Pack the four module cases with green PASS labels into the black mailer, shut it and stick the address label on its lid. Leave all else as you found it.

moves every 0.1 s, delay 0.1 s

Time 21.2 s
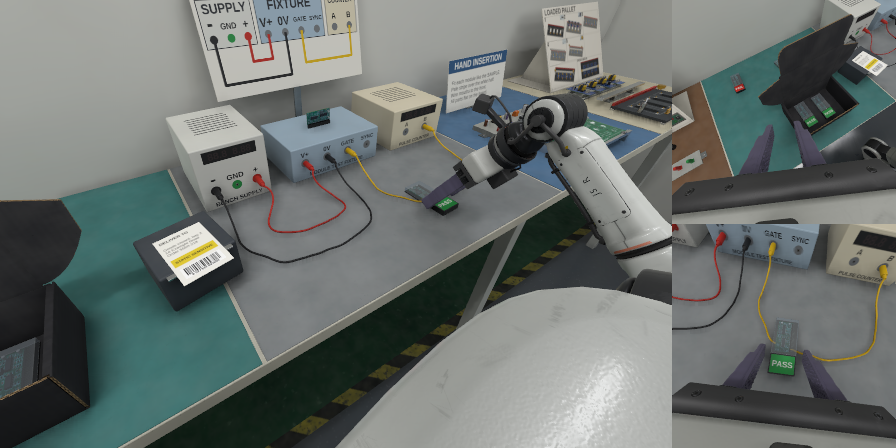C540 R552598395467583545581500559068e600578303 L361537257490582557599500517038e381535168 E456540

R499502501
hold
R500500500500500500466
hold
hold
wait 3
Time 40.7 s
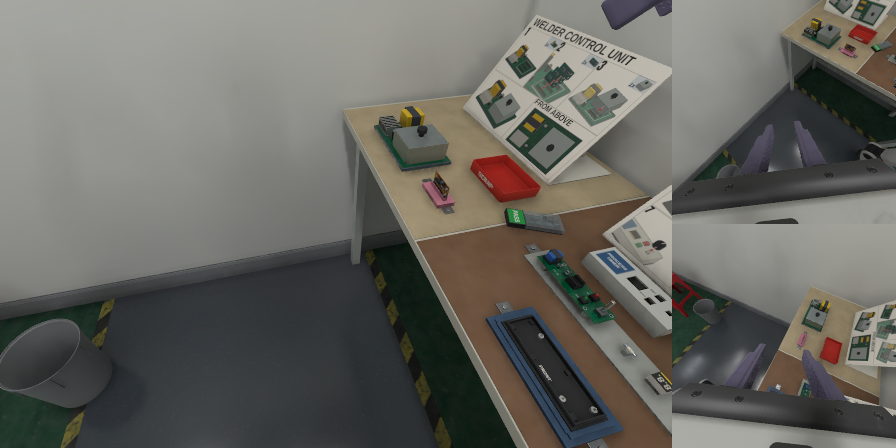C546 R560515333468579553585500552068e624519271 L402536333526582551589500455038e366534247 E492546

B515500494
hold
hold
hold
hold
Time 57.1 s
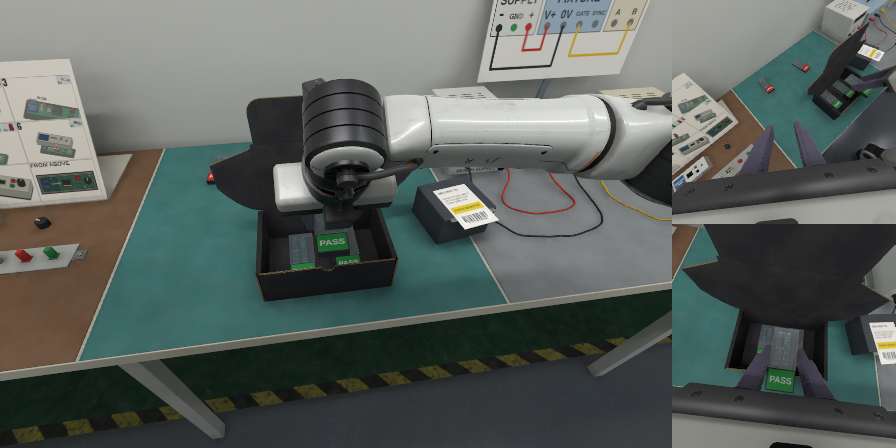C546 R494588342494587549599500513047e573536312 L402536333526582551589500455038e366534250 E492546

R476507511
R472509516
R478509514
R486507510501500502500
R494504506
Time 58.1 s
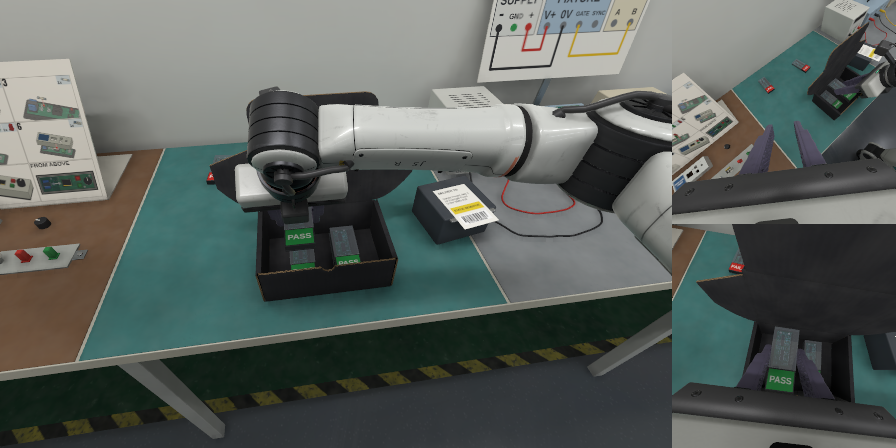C546 R481593350493587550599500513047e561538314 L402535333526582551589500455038e366534250 E492546

R499534502
R499539501
R499535502
R500528503
R500521503
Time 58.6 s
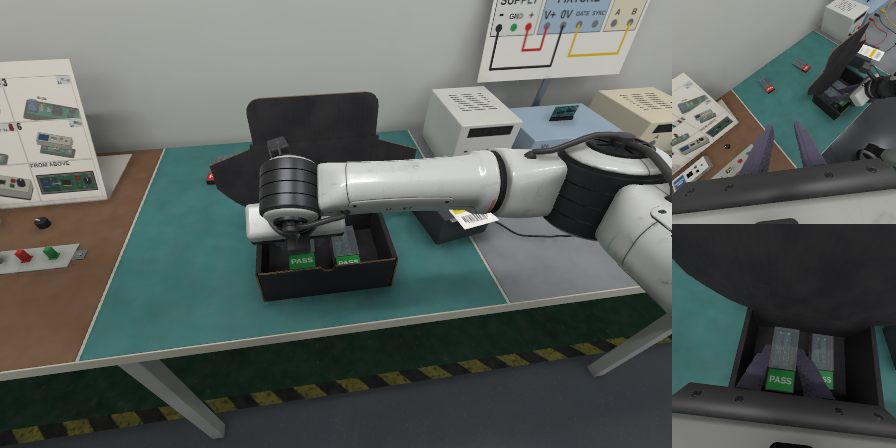C546 R481611351493587550599500513047e560547313 L402536333526582551590500455038e366534250 E492546

R500515503500499500517
R500508502
R500503501500500500500
R500501500
hold
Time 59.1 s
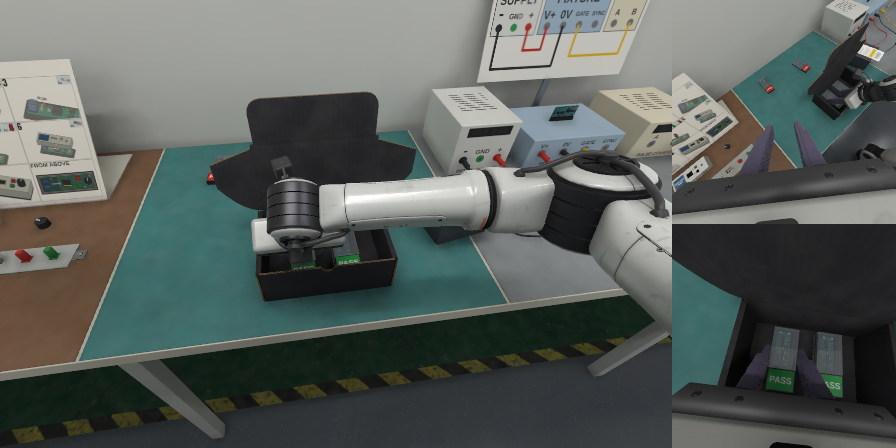C546 R480618352493587550599500514047e560551312 L402535333526582551590500455038e366534250 E492546

hold
hold
hold
R501489497 L506504504499504501500
R501477493 L513510509498508502500
R502465490 L521515515498513503500
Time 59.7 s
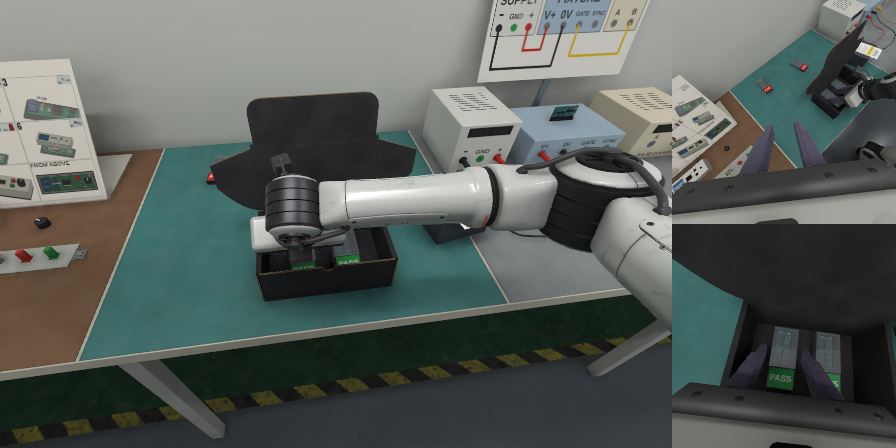C546 R481615351493587550599500514064e560550312 L404537335527583549588500452038e366534251 E492546

R502455487500500500474e503474504 L526517519497516504500
R502451484 L528518521497517505500
R504452483499499499500 L528518522497518505500
R507455487498494498500 L528518522497518505500
R512460492496488498500 L528518522497517505500
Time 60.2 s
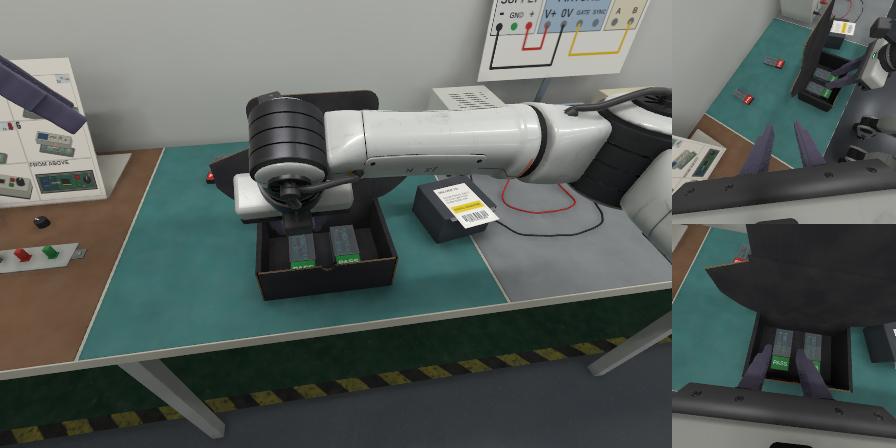C546 R482589343492587549599500516038e562537314 L419546346533588534568503426038e375535266 E492546

R519467500495485498500 L529517522497517504500
R525473507495483498500 L528518522498518504500
R527477511496482498500 L526520521498518505500
R528481513496483498500 L525522518497517505500
R528485515496483499500 L524525515497517505500
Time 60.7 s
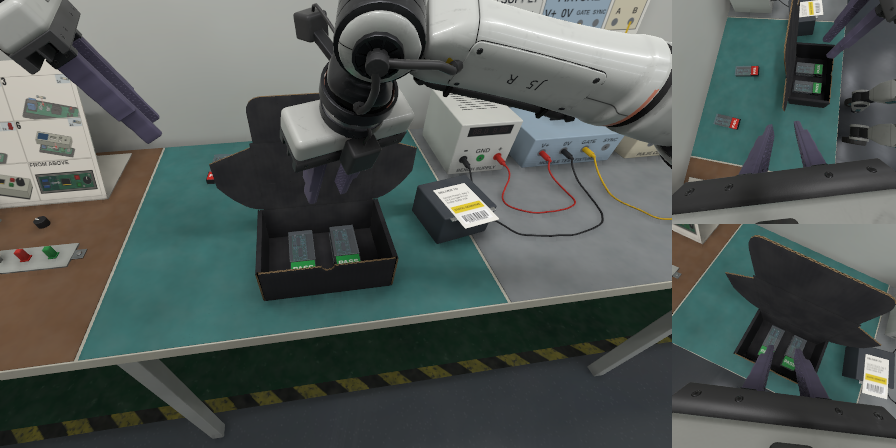C546 R495573345482591538589499546038e578529311 L434557357534592516538502407038e391532282 E492546

R528487515497482499500 L520526513498516505500
R528489515497482498500 L514522508499513503500
R527490516498482498500 L508517504499509502500
R526492516498482499500 L503510501
R526494516498482499500 L502502500500501501500
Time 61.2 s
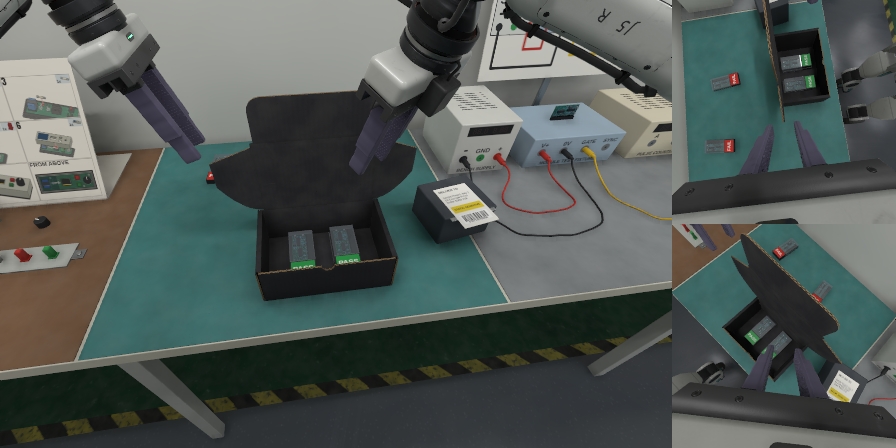C546 R510566354473593525568500573038e591529306 L442569362531595504514500401038e405532291 E492546

R524495517499482499500 L500499500
R523496517499482499500
R522497516499482499500
R521498516500482499500
R519499517500482498500
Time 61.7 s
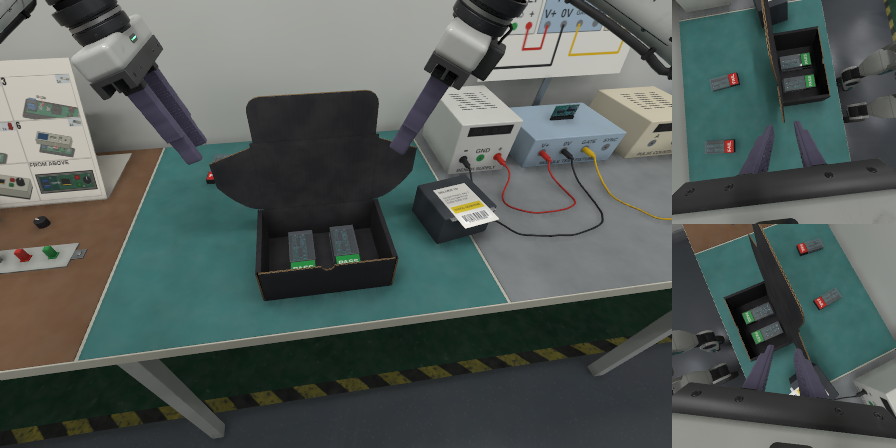C546 R523564363467594512539502592038e594529305 L443569362530595504514500401038e406531291 E492546

R518500517500482498500
R517502517501482499500
R516504516501482499500
R513507514501482498500
R509509512502483498500
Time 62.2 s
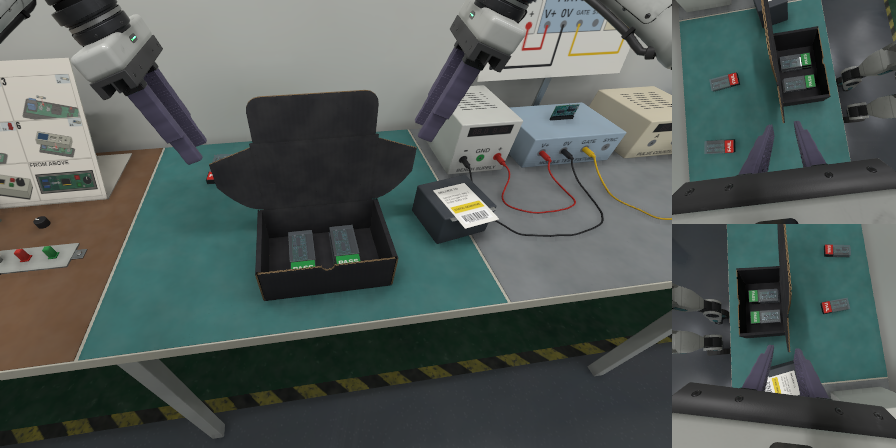C546 R533565372467594500505502600038e587527308 L442569362530595504514500401038e406532291 E492546

R505509508502487498500
R503507505501491499500
R501504502501495499500 L500500500
hold
hold
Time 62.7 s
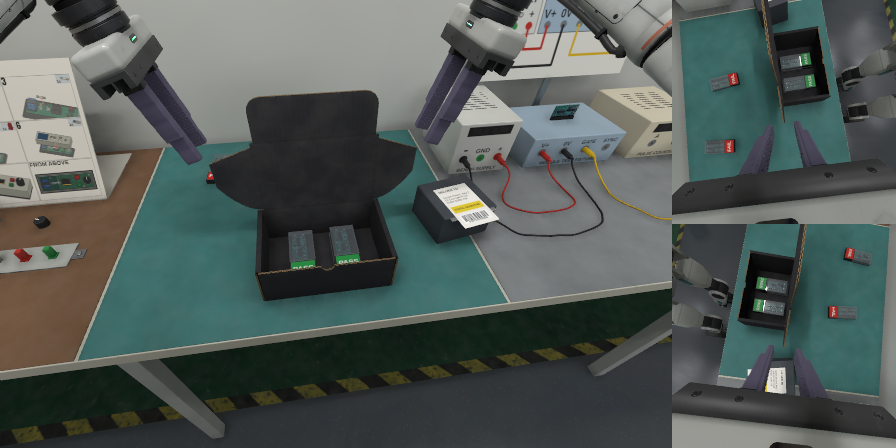C546 R535569375469595496486500599038e580527310 L442569362530595504514500401038e406532291 E492546

hold
R496510502 L503510500
R492520503500499500500 L505521501500499500500
R490526502 L506526502
R491527500 L507526501
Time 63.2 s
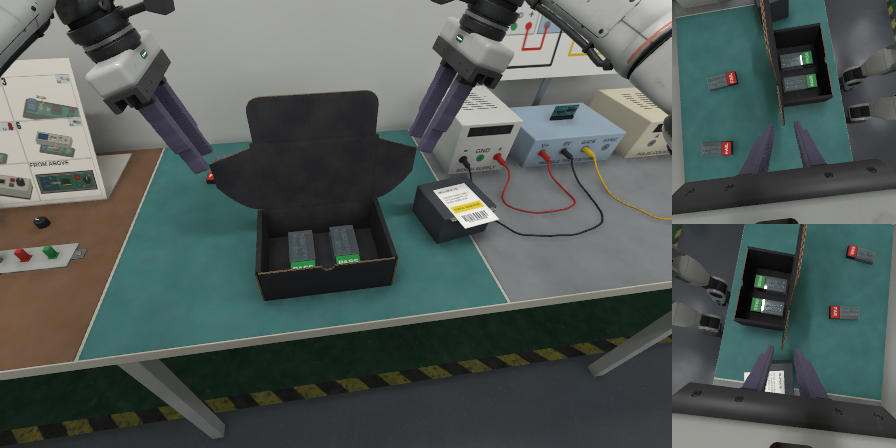C546 R533574376470595496485500599038e579529311 L444575362530595504515500401038e405534291 E492546

R493524499 L508524501
R494519499 L506519501
R496511499 L504511501
hold
hold
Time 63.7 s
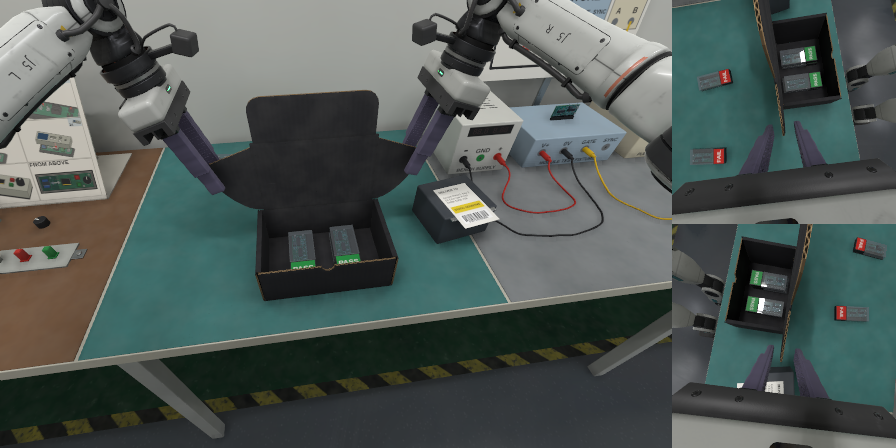C546 R529584375470595496485500599038e580535311 L447584363530595504515500401038e406540291 E492546

R501500500500500500462 L500500500500500500462
hold
R500500500
hold
hold
hold
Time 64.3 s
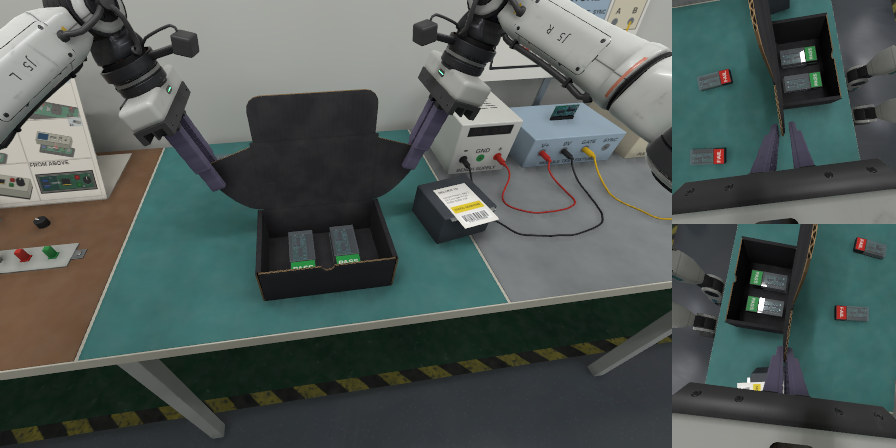C546 R529584375470595496485500599002e580535311 L447584363530595504515500401008e406540291 E492546

hold
hold
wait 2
R500500499500504500500 L501500498500496500500
R500500497500508500500 L501499496500492499500
R500500494500513500500 L503499494500488500500
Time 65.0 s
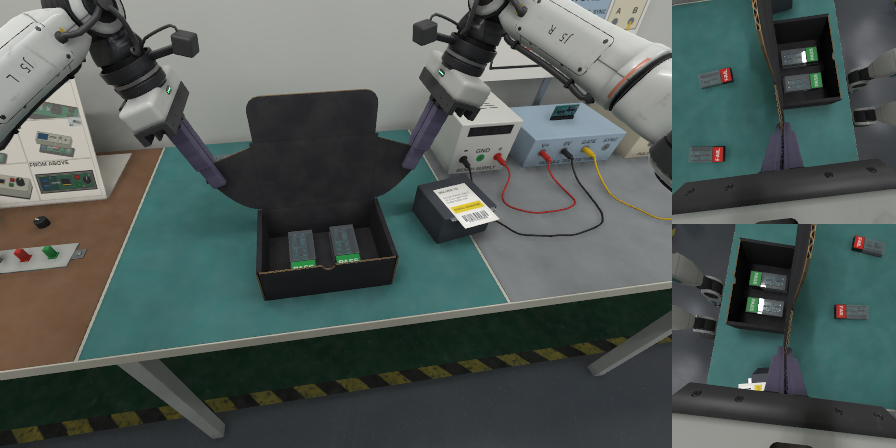C546 R530584375470595497489500599002e580535310 L447584362530595506519500402002e405541290 E492546

R501500491500516500500 L504499492500484499500
R500500490500517500500 L505500491500482499500
R499500490499518500500 L505500491500482499500
R498500490499518500500 L505499492500482499500
R497500490499518500500 L506499492500482499500
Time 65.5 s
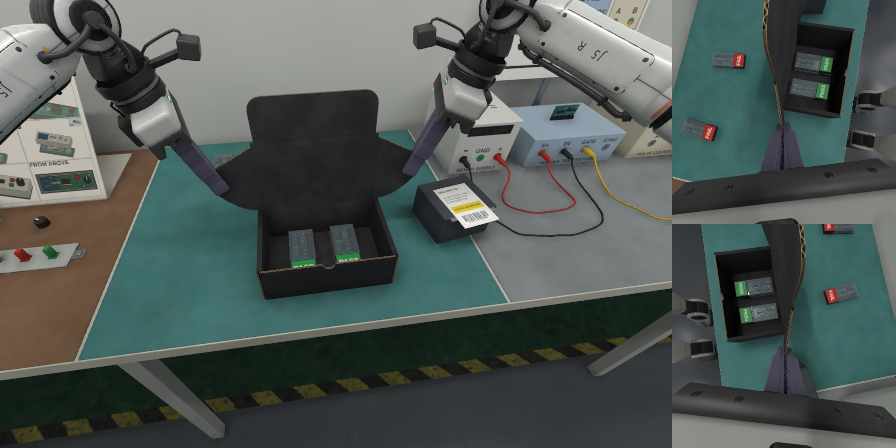C546 R529584370470595507521499598002e591537306 L449584358527595516549501413002e397545286 E492546

R496500490499518500500 L506499492499482499500
R496500490499518500500 L507499493499483499500
R495500491499518500500 L507500493500483500500
R494501491499518500500 L508500493500482500500
R494500492499518500500 L508500494500482500500
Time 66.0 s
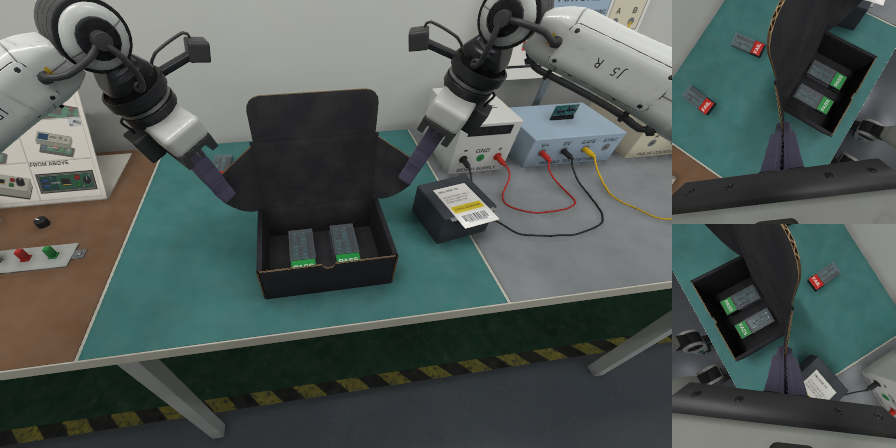C546 R527584365474595517554499584002e597538303 L452584353520595524576501435002e394547283 E492546

R494500492499517500500 L509500495499482500500
R493500492499517500500 L509500496499482500500
R492500493500518500500 L509500496500482500500e508503504
R492500493500517500500 L509499496500483500500e510504505
R492500494500517500500 L509499497500483500500
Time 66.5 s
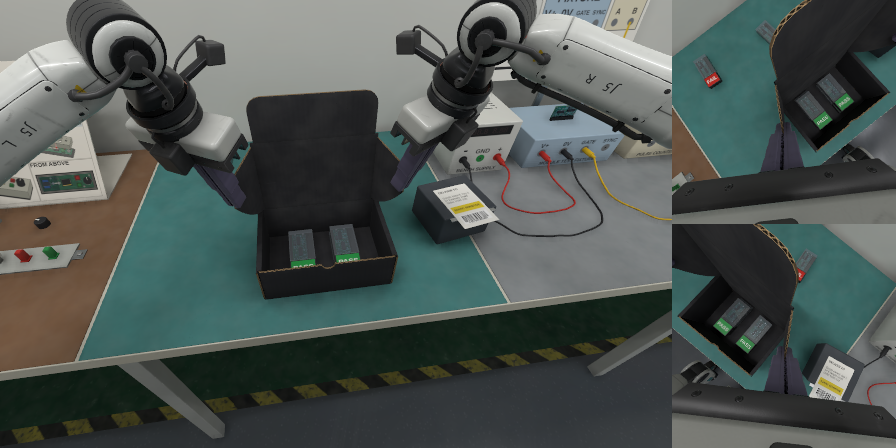C546 R524585361482595525580499561002e597538303 L457585351511595529594500465002e397548285 E492546

R491501495499517500500 L510500498500482500500
R491500495499518500500 L510500498500482500500
R491500495500518500500 L510500499500483500500
R491501495501517500500 L510500499501483500500e510489507
R491502495504516501500 L510502498504483500500
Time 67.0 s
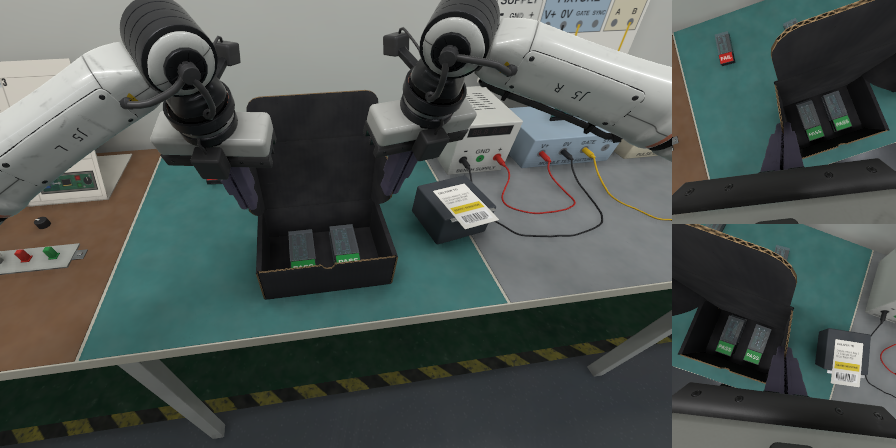C546 R519585358491595530596500529002e592537306 L463585350500595531600500499002e404549289 E492546

R492504494507515502500 L508504496507485500500
R495508492511510503500 L506507493511490501500
R498510491515505503500e514507493 L504510492515495502500
R501512490517502503500 L503511491517498502500
R501513491517501503500 L502512491517499503500e491506494
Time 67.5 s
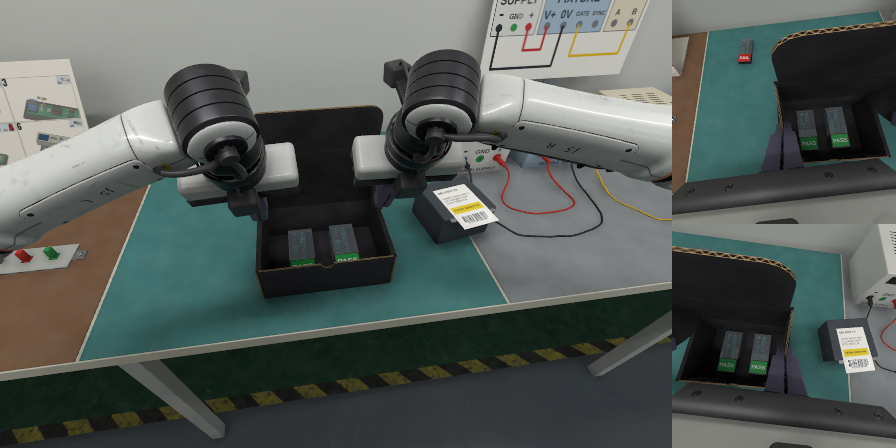C546 R516589354494585552600501510002e592539305 L466589347491585551598499519002e404550289 E492546

R501515492516500502500 L501513492516500503500e493499496
R502514493514500502500 L501513494514500503500e494497498
R501512494511500502500 L501510495511500502500e498497500
R500508496508500501500 L501507496507500501500e500499500
L500503498503500501500e500500500
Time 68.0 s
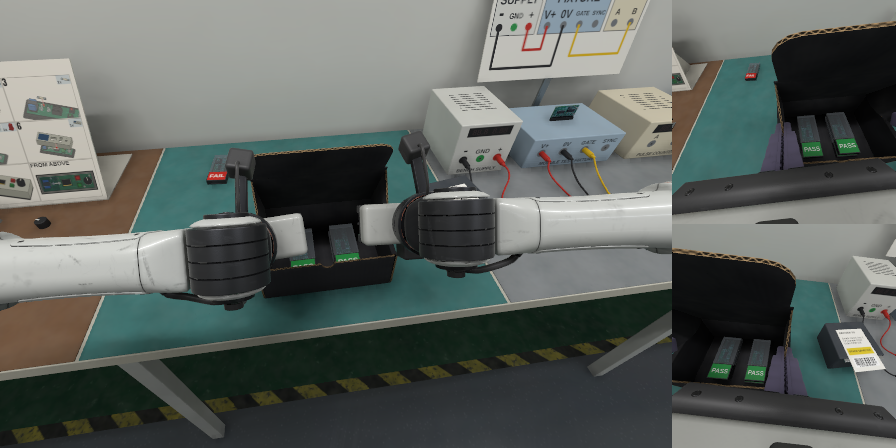C546 R517595351491566574599503510002e598547301 L467595343487566574598497519002e400551286 E492546

R500503499 Le500500500
L500501500499500500500
hold
L500500500500500500515
hold
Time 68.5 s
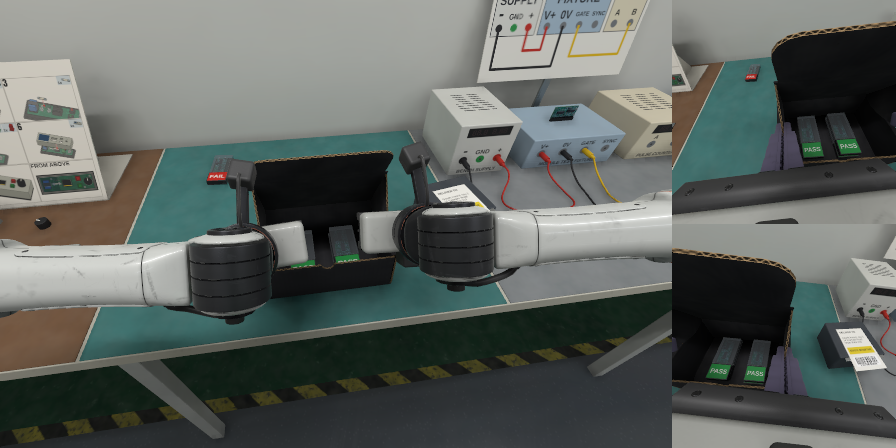C546 R517596350491566575599503510002e598549300 L467596343487565575598497519002e400552286 E492546

hold
hold
L501499498499500500500
L503497491496500499500e500490503
L504495482492500499483e500481505
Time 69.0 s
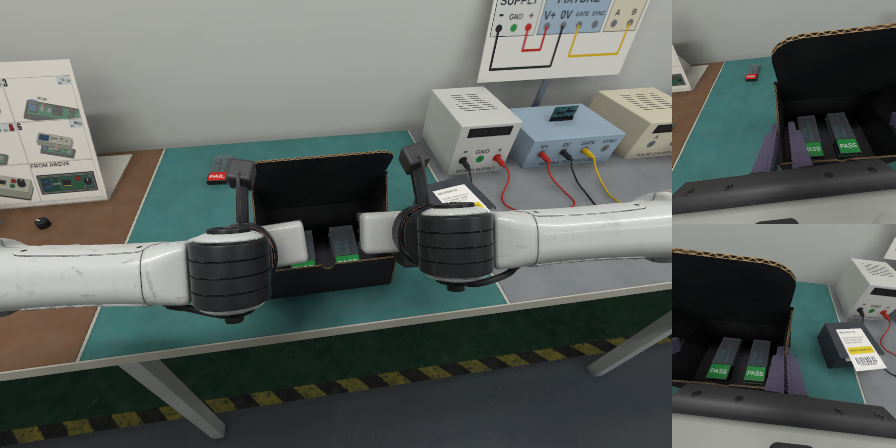C546 R517596350491565575599503510002e598549300 L467596342488567574598497519017e400552286 E492546

L505490474489501499500e503480505
L508482469487503499500e500477504
L508468474489506499500e498466502
L508455482492509500500
L509450488493511501500
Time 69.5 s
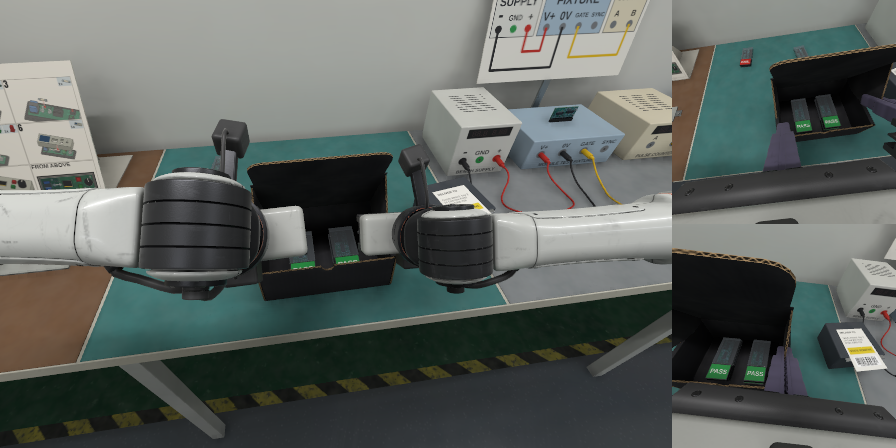C546 R517597350490565575599503511002e598549300 L470585329493579561599499513000e400539288 E492546

L511450493494512501500e501464498
L516451504494512501500e505459498
L520454515494511500500e512468501
L522461525494510500500
L523472533495510500500
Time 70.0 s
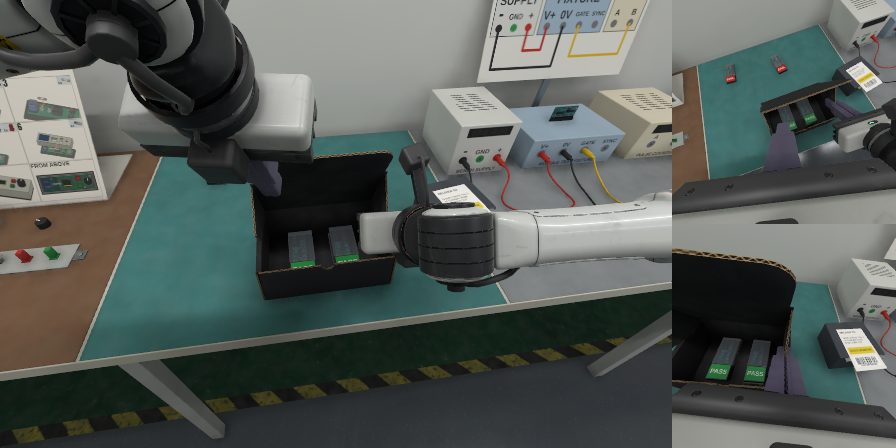C546 R517596351490565575599503510002e598549300 L479557330505586551600500491000e402519288 E492546

L522491539497508500500
L518508540499505500500
L512516527500502500500
L507516509
L505515493
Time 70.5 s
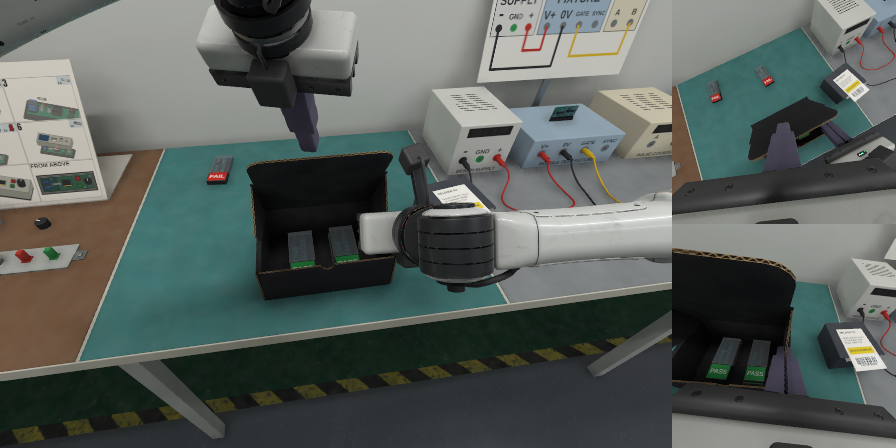C546 R517596350490565575599503511002e598549300 L489556347509589545598500480000e414518292 E492546

L506515484
L506516482
L506518483
L506522486499501500500
L504524490
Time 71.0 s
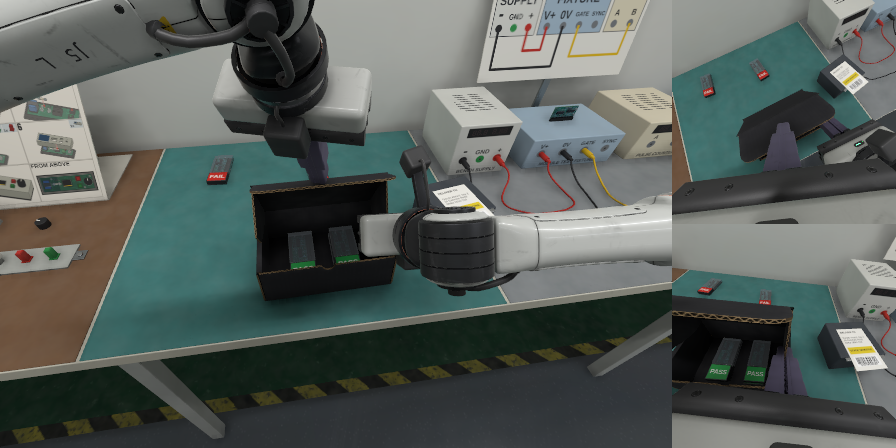C546 R517596350490565576599503511002e598549300 L492565340509588547598500480000e414522293 E492546

L503524494
L503521497
L502514498
hold
L501503499
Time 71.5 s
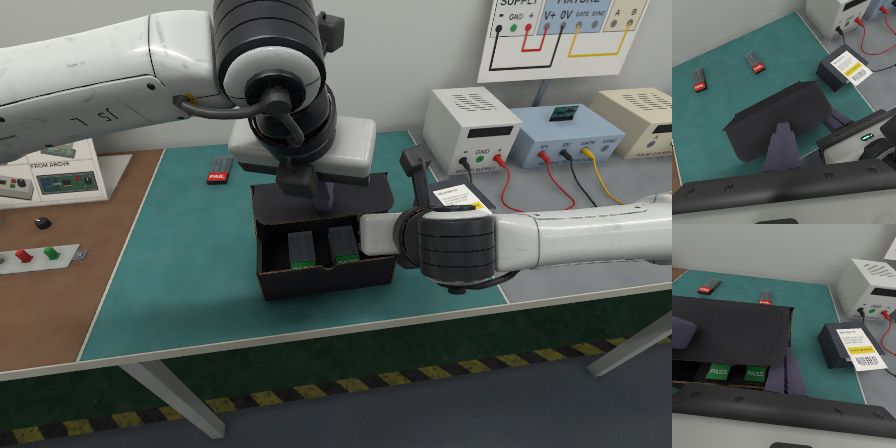C546 R517596350490565575599503511002e598549300 L493573337509588547598500480000e414527294 E492546

hold
R500500500499500500515
hold
hold
hold
hold
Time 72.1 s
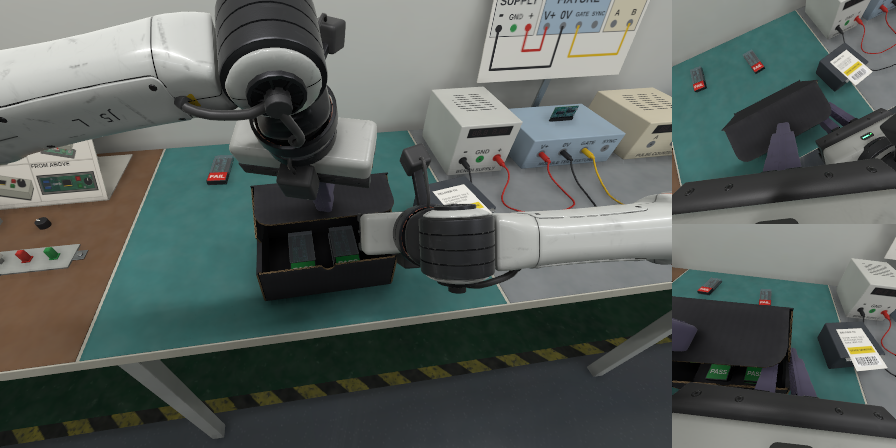C546 R517596350490565575599503511017e599549300 L493574337509588546598500480000e414527294 E492546

R500500500
R500500498
R501498491496500499500
R503496482492500498500
R505494475488499498500
R510494474485498497500
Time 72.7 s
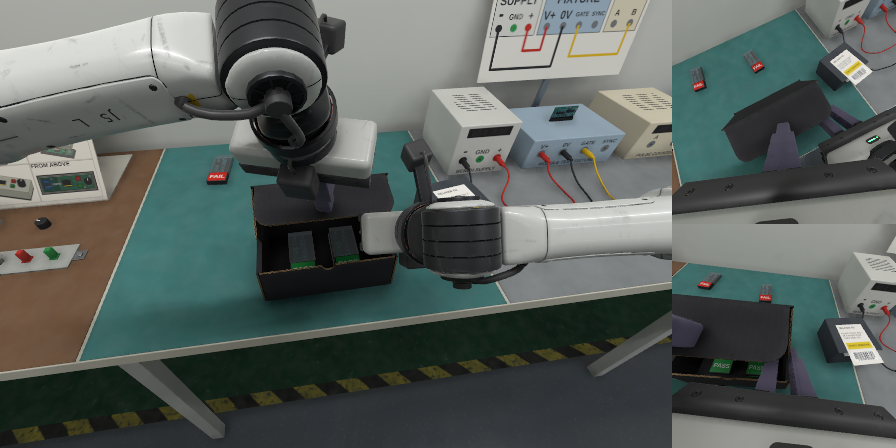C546 R517595346491570571599502510017e599548301 L493574337509588546598500480000e414527294 E492546

R519496486484495496500
R525498500485491496483
R525498508487488497500
R520497512490486498500
R510497518496484500500
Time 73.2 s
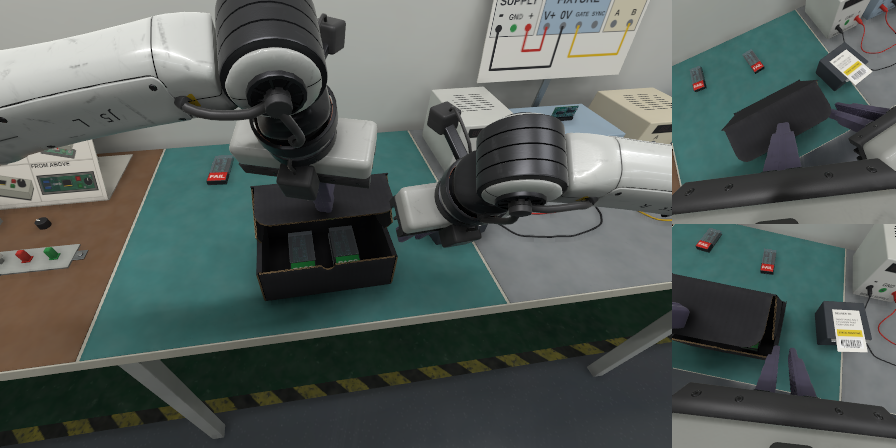C546 R527593341488587548597500523011e609541294 L493574337509588546598500480000e414527294 E492546

R501496522502483502500
R497496523504482503500
R497496523504482503500
R497497522504482503500
R497496522504482503500
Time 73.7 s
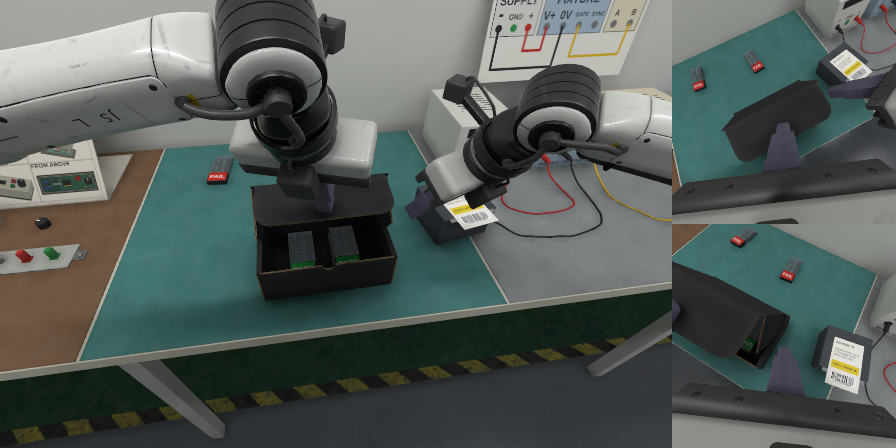C546 R529590352471586542584502554000e614540289 L493574337509588546598500480000e414527294 E492546

R497496522504482503500
R497496522504482503500
R497496521504482503500
R496496521504482503500
R491497519503482503500e487500513
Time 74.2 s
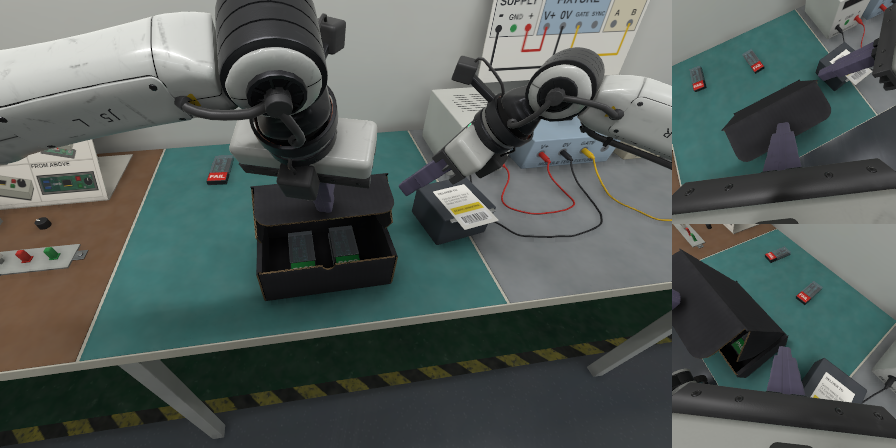C546 R527588364453581534561502579000e613542290 L493574337509588546598500480000e414527294 E492546

R483499516503482502500e481503517
R471500512502481501500e472506522
R461503507501481500500e465504525
R455504505501482499500
R453506502501484499500
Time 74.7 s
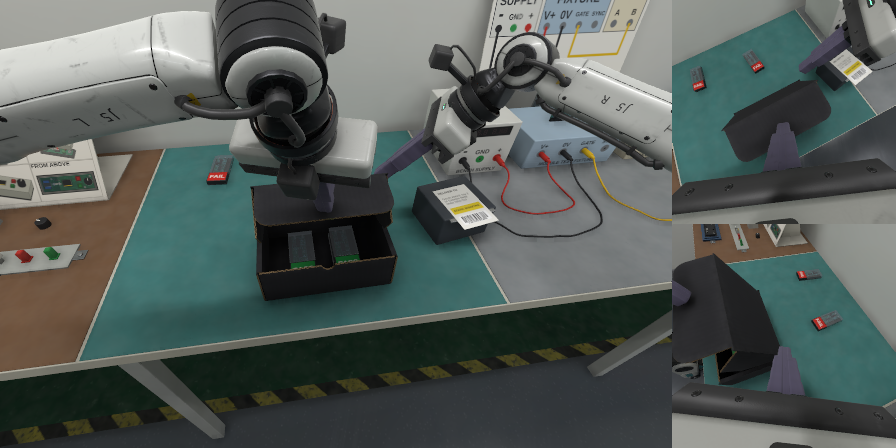C546 R514588372440578517529501596000e599544301 L493574337509588546598500480000e414527294 E492546

R455509496501490500500
R461511490500495500500
R476512487
R491510488 L500504500
R500506492 L501519493
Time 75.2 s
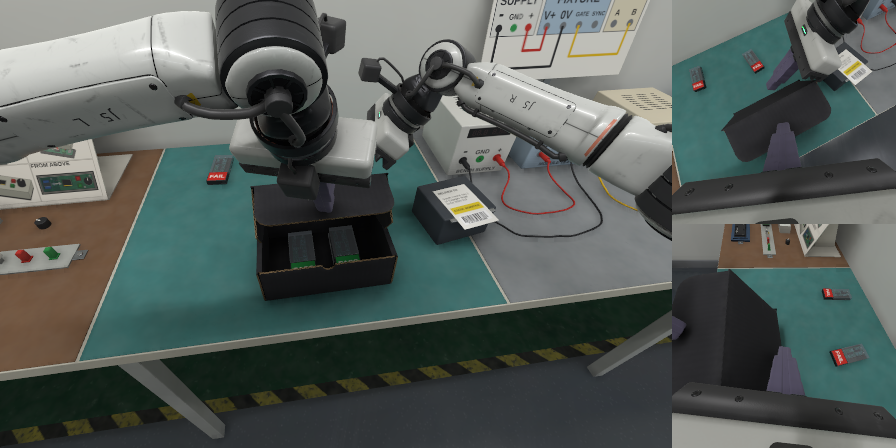C546 R493593369439579506511500599000e584546308 L493574337510588546598500480000e414527294 E492546

R501504493 L502534487
R501504494 L501533490
R501503495 L500523497
R501502495 L499515503
R501503495 L499512505
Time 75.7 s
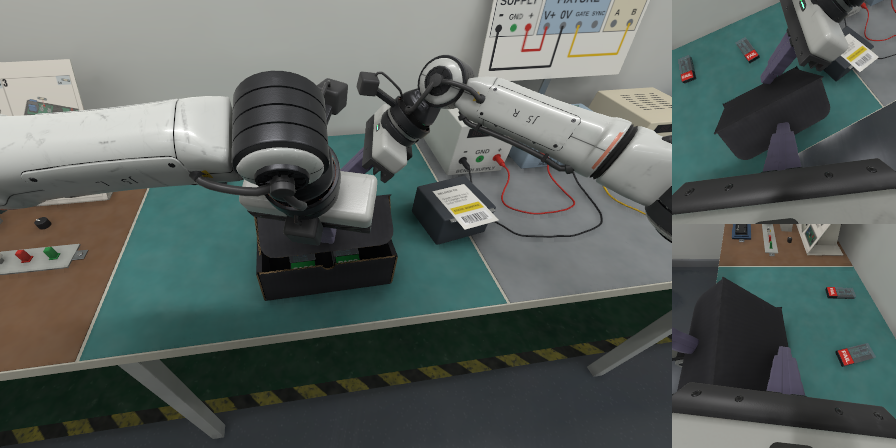C546 R493595366439579507512500599000e586547307 L494586333510588546598500480000e413533294 E492546

R501503495 L498511506
R501504495 L498510507
R501504494 L498512507
R501505494 L499514505
R501506493 L499514501
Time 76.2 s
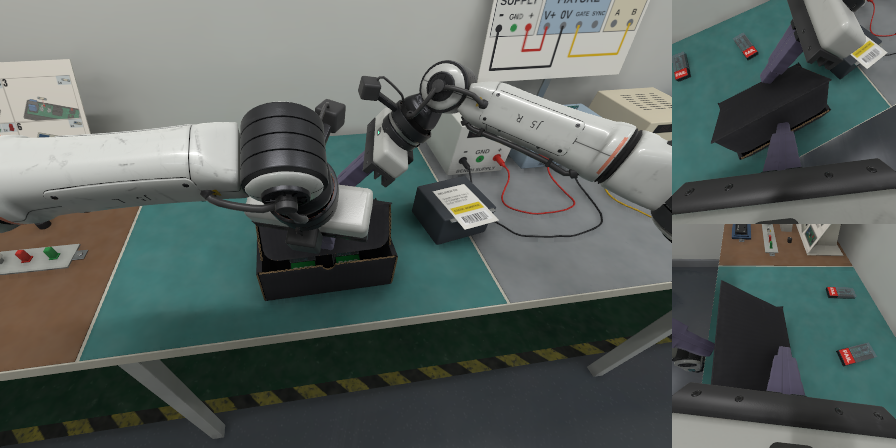C546 R493595365439578508512499599000e588548306 L494592335510588546598500480000e413536294 E492546

R501506493 L500514498
R501507492 L500515496
R502508493 L501514495
R502506494 L501508497
R502505496499499499500 L500503500
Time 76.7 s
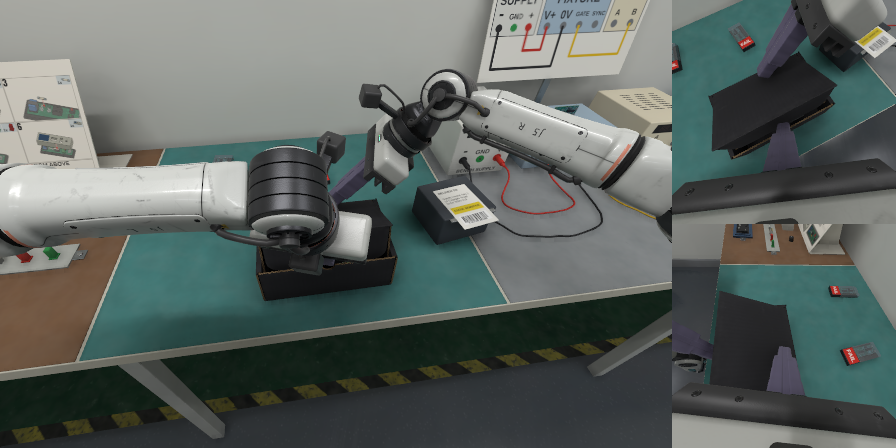C546 R493597363438578508512499599000e589549306 L494600332510589546598500480000e413541293 E492546

hold
R501504497
L500499500
L501494493
L502487488
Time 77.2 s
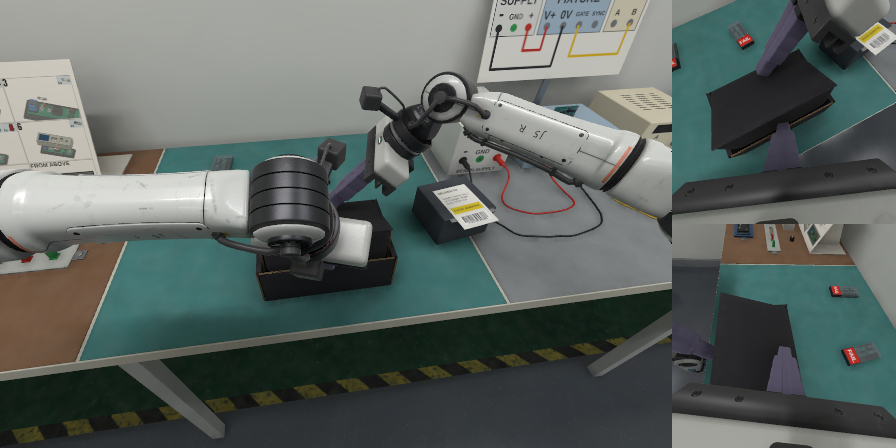C546 R493598362438578508512499599000e589549305 L494600332510589546598500480000e413541293 E492546

R502506496 L501476496e500485501
R502507495 L499470510e500481501
R502509495 L496486525e498490500
R502511495 L495508533
R501510497 L496518522
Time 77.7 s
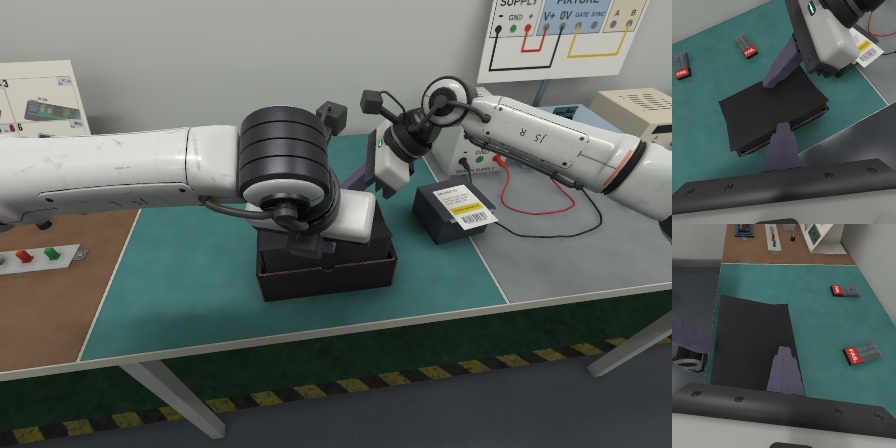C546 R493599362438578508512499599000e590550305 L494591334510588546598500480000e413535294 E492546

R501510497 L499520505
L500517499
R501506498 L501515498
L501512499
L501510499
